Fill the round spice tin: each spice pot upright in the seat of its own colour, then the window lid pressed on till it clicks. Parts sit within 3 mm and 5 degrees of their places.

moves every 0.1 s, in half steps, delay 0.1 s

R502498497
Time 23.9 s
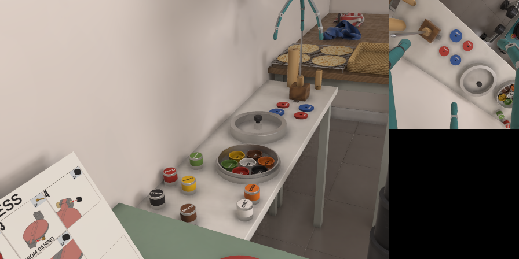C526 R594601646500600500466500406175t500404700i583548700m417548700e684536630

R495502490t500506500i495497500m505497500
R482510479500498500500t500512500i490494500m510494500
R460522458502496501500t500512500i490494500m510494500
R440534438502494501500t500511500i491495500m509495500
R422542422502492501500t500511500i490495500m510495500
R414546412502490501500t500511500i491495500m509495500
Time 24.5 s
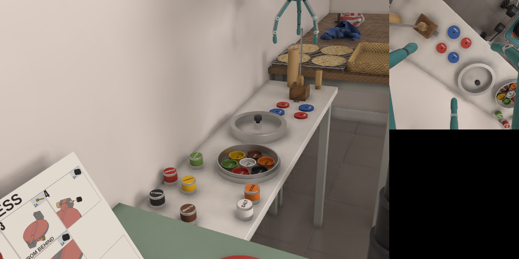C526 R587606640500600501469501405147t500420700i570540700m430540700e676537632

R407546407501490503500t500511500i491495500m509495500
R407546405501490503500t500511500i491494500m509494500
R407546405501490503500t500511500i491494500m509494500
R407546405501490503500t500511500i490494500m510494500
R407544405501490503500t500511500i490495500m510495500e398532504
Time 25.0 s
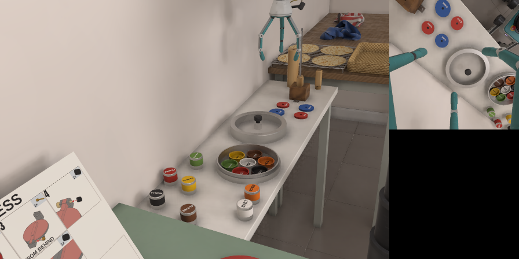C526 R567616621499600501475501403111t500439700i554531700m446531700e655545635

R407542405501490503500t500511500i490495500m510495500
R407542405501490503500t500512500i490494500m510494500
R407544405501492503500t500512500i490494500m510494500
R407544407501492503500t500512500i490494500m510494500
R407544407501490503500t500510500i489494500m511494500
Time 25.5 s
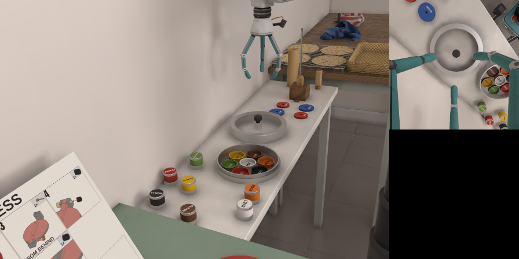C526 R547626601498600502482501402074t500459700i538522700m462522700e631553633

R408544406502490501500i495497500m505497500e392538464
R407544405503490502500i495497500m505497500e394536458
R406544406502490504500t500505499i495497499m505497499e394532451
R408546406502490504500t500509498i489494498m511494498
R408546406501490503500t500499500i499500500m501500500
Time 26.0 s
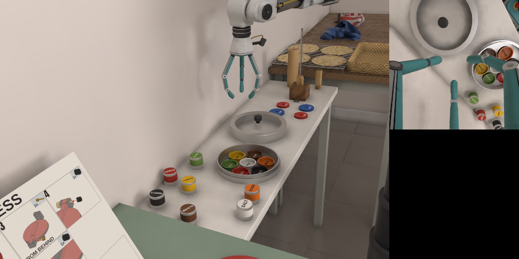C526 R527636582497600503489502401050t500469699i527516699m473516699e607560623

R408546406501490503500i503502501m497502501
R407548407501490503500t500495501m495503501
R409550409502490504500
R409552409502490504500
R411554410502492504500e419526408
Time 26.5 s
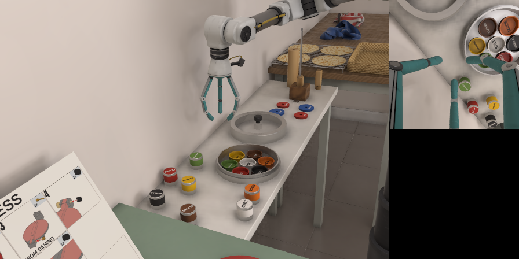C526 R507647563496600503497503400052t500467700i528517700m472517700e586568606

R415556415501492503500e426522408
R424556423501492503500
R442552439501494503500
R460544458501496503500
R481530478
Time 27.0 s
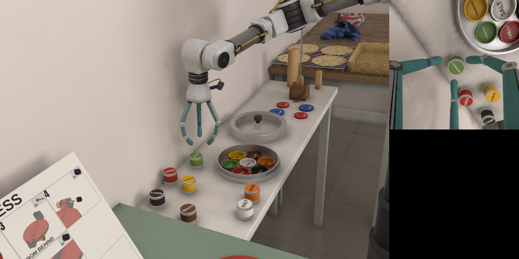C526 R490659547495600503502503400053t500467700i528517700m472517700e573572588

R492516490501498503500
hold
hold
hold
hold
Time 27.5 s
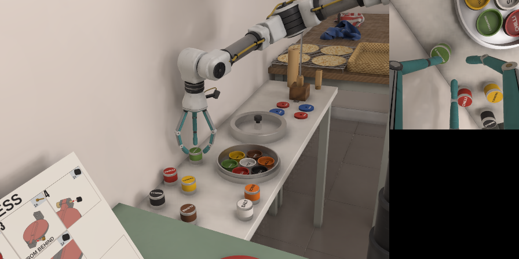C526 R488662545494600503503504400053t500467700i528517700m472517700e572573586

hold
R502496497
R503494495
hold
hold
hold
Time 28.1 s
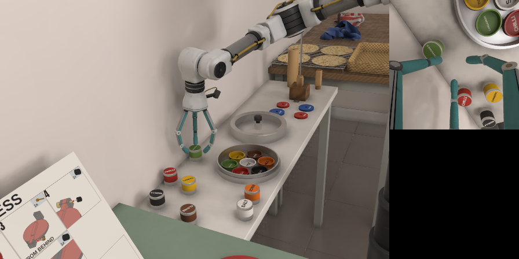C526 R489662545494600503503504400053t500467700i528517700m472517700e572573586

R501494498
R501480498
R501462503501500503500
R501438520505500508500
R503434540509500515500
R504476557512500522500
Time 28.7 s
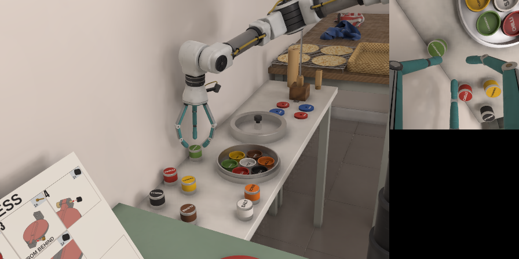C526 R488654548490599505503506400053t500467700i528517700m472517700e574570591

R505536563514500523500
R505584551511500519500
R501596532
R501582513503500507500e514536493
R501560503e505524489
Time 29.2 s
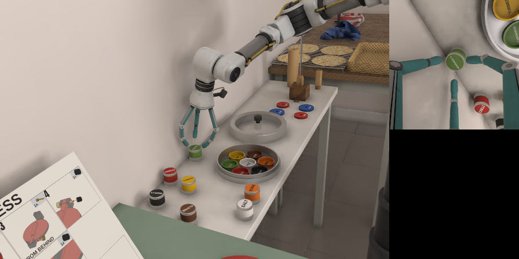C526 R488666558478597512502513401053t500467700i528517700m472517700e581577595

R500532500
hold
hold
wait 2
Rt500505500i495497500m504497500
hold
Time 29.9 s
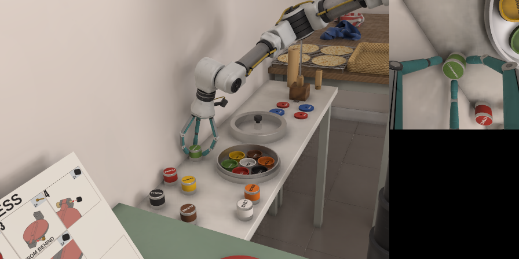C526 R488671558478597512502513401052t500467700i528517700m472517700e581578595

Rt500505500i495497500m505497500
Rt500501500i498499500m501499500
Rt500505499i493496498m507496498
Rt500510497i487492496m513493496
Rt500514496i482490494m518490494
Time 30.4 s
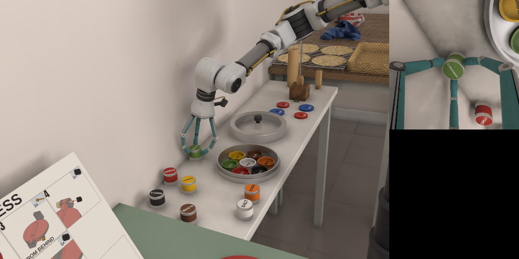C526 R488671558478597512502513401040t500473699i523513699m477513699e581578595

Ri483490494
R505488496t500512497
R510474492
R526454481
R549440465
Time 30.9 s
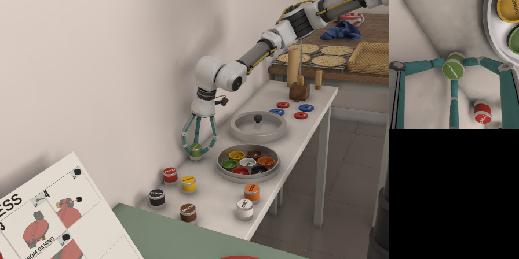C526 R489668557478597512502513401039t500474699i522513699m477513699e582577596

R574436448499500497500
R593440436
R601452432
R600468433499500497500e519500519
R584482442
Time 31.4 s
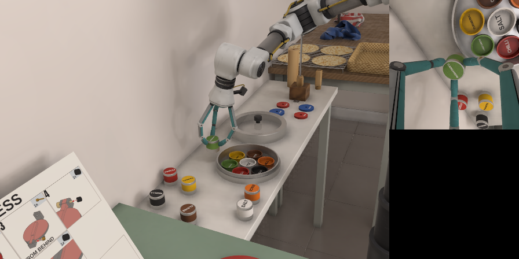C526 R507657545478597512502512401039t500474699i522513699m477513699e586576602

R563494457499500494500
R539500473
R520502484499500497500
hold
hold
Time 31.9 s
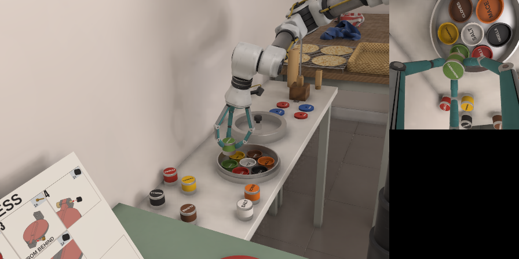C526 R516657540480597511502512401039t500474699i522513699m477513699e587577602

hold
R498514499
R497530501
R498548499
R498554499
R501550498
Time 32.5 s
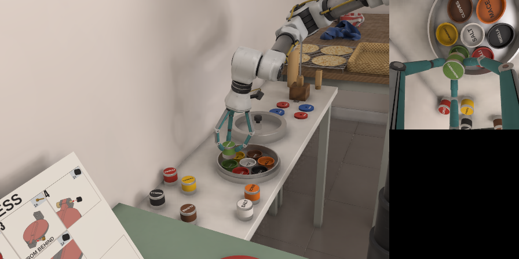C526 R515662540480597511502512401039t500474699i522513699m477513699e588580601

R501538498
R501526498
R502520497
R502512497
hold
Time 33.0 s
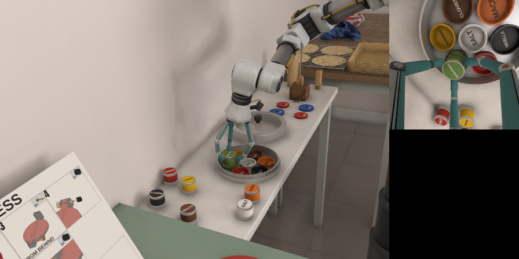C526 R516670540480597511502512401039t500474699i522513699m477513699e589583600

hold
R501500498t500509498i488492497m512492497
Rt500503499i496497499m504497499
Rt500499500i501500500m500501500
Rt500499500i501501500m499501500
Rt500499500i501501500m499501500
Rt500498500i502501500m498501500
Rt500496500i503502500m497502500
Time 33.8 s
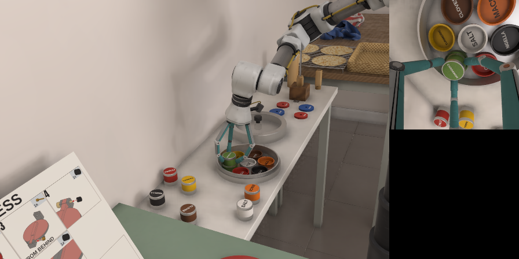C526 R516670540480597511502512401044t500472699i524515699m475515699e589583600

Rt500497500i504502500m498501500
Rt500498500m498501500
hold
R499494497t500499500
R499482497
R499466494
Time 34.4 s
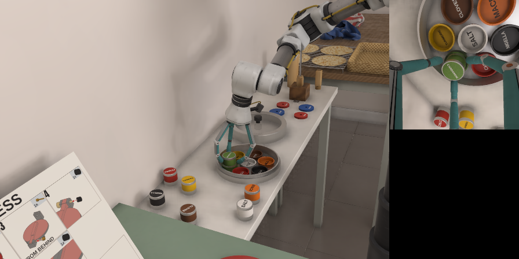C526 R515670540480597511502512401052t500468699i528517699m472516699e589583600

R490444489498500499500
R478430479498500496500
R454438456495500492500
R428456435494500487500
R413480421494500484500
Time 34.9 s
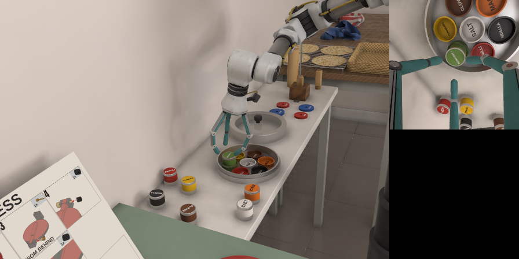C526 R511659536483598509503510400052t500468699i528517699m472516699e582578595

R405492415492500483500e418482395
R407504415491500485500e424484385
R407508419490502486500
R415514424491502487500
R428516435493500488500
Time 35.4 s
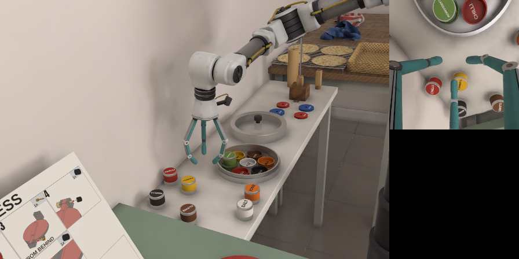C526 R492659518495600503503503400052t500468699i528517699m472516699e565575570

R446516451
R464516467498500496500
R482510484
hold
hold
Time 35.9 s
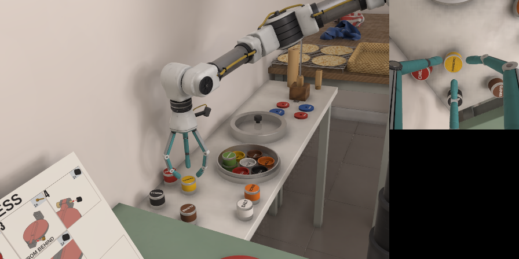C526 R482663510501600500503500400052t500468699i528517699m472516699e561574555

hold
hold
hold
R501516498
R503532499
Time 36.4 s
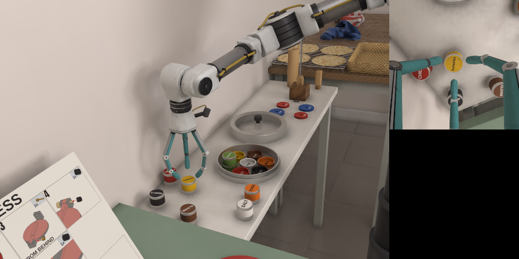C526 R482663510500600500503500400052t500468699i528517699m472516699e561574555

R503544499
R503540499
R502528497
hold
hold
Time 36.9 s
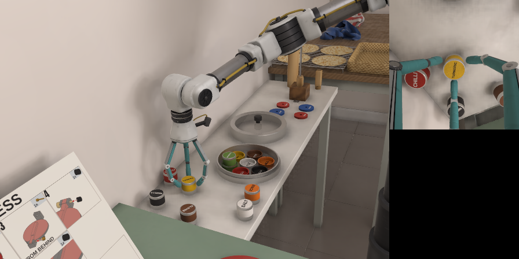C526 R482671510500600500503500400052t500468699i528517699m472516699e562578552

hold
R503498499
hold
Rt500504500i496497500m504498500
hold
Ri496497500m504498500
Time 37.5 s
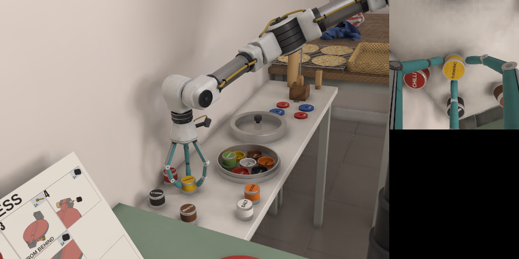C526 R482671510500600500503500400045t500471699i525514699m475515699e562578552

Rt500503500i496498500m504498500
Rt500503500m504498500
Rt500503501i500501500m499500500
Rt500502500i495497499m504497499
Rt500507498i488493497m511493497
Rt500512496i482489494m519489494
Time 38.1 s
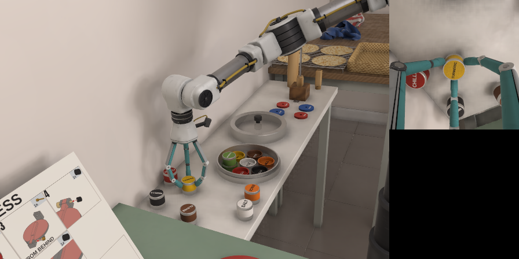C526 R482671510500600500503500400040t500473699i522513699m477513699e562578552

hold
R504488500m518491494
R508470505
R522450521
R543436544499502502500e515482602
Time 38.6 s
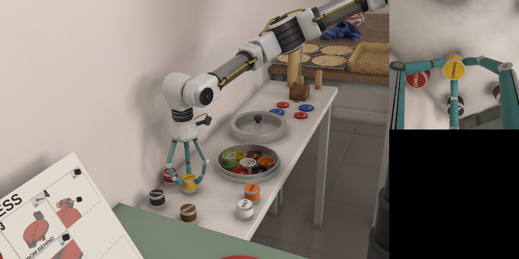C526 R483667511500600500503500400038t500474699i522512699m477513699e562577556

R566432568500504500500
R583438586500506500500
R593450595498506499500
R597460600498506499500
R597470600499506497500
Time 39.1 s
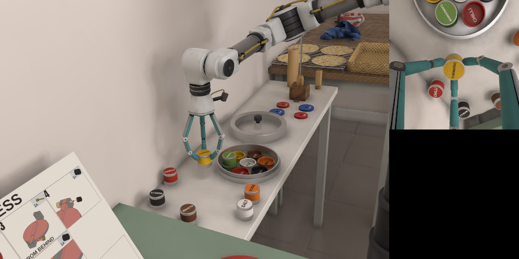C526 R499656529499600500499500400038t500474699i522512699m477513699e573575586

R597480600501506498500
R595490596501506498500e584490603
R591498591
R575506576499504497500i483492495
R554516553
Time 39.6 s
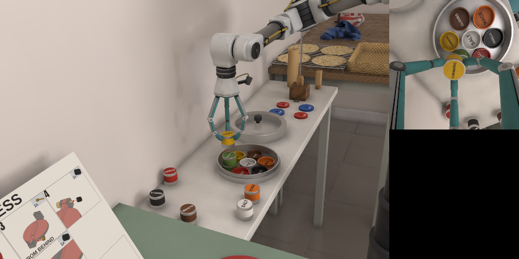C526 R519654550499600500495500400038t500474699i522512699m477513699e590573607

R531518529
R514512511501502498500
hold
hold
hold
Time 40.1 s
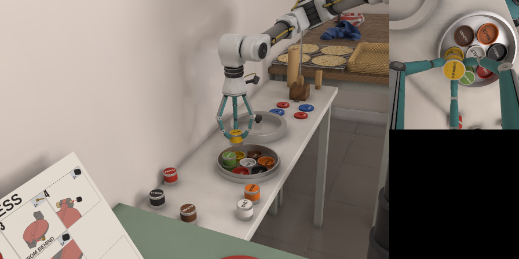C526 R522656554500600500494500400038t500474699i522512699m477513699e594574610

R502512497
R503530495
R503548495
R500554496
R500548496
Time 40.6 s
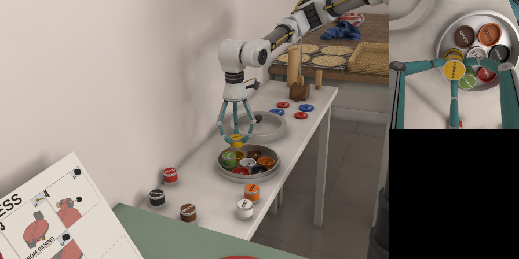C526 R523663553500600500494500400038t500474699i522512699m477513699e594577609

R499538497
R501526498
R501520498
R503512499
R501506498
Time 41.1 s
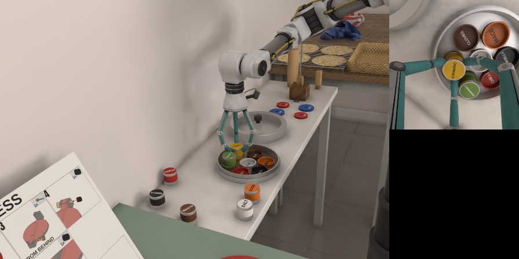C526 R523670553500600500494500400038t500474699i522512699m477513699e595580607

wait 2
Rt500506499i491496498m509495498
Rt500501500i500500501m500500501
Rt500499500i501500500m499500500
Rt500498500i501501500m499501500
Ri501501499m499501499
Rt500497500i502501500m498501500
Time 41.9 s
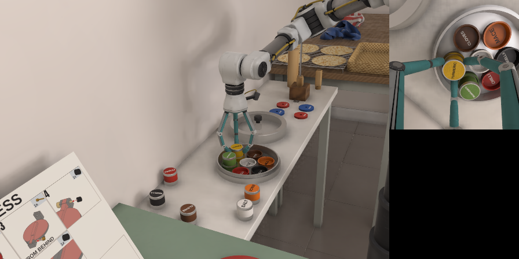C526 R523670553500600500494500400043t500472699i524514700m475515699e595581607

Rt500495500i505503500m496502500
Ri505503500
hold
Rt500499501
R501488498
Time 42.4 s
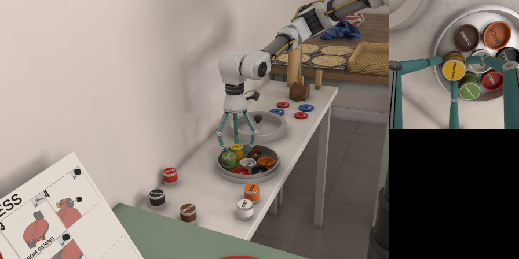C526 R523670553500600500494500400053t500467699i529517699m472516699e595581607

R501472498
R489454491501498503500
R471440479503498507500
R444442462504496512500
R419452448505496515500
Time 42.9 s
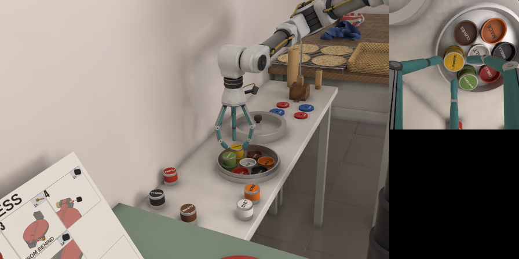C526 R518662551497600501495500400054t500467700i529517699m472516699e592578606

R401468439507496519500e437490446
R393480437506496520500e434494436
R391488433508494521500
R391494433507494523500
R391496433507494523500
